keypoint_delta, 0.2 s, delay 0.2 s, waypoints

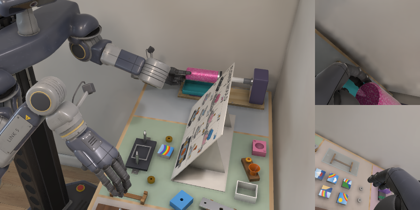R -120 654 544, 0 100 0, 89 0 -47, 96, tips 15 -12 123, 21 106 124, 4 106 125, -13 107 122, -28 104 102. L 148 903 1343, 98 -6 -20, -19 -65 -74, 52, tips 16 -14 125, 24 -81 125, 6 -80 125, -10 -41 60, -22 -40 55. Base. Camera 1001, 0 63 78, 100 0 0

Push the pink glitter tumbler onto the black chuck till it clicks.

R500500500 L469494508499499493500510506t500504500i500495500m500495500r500500502l501501501 B500500500
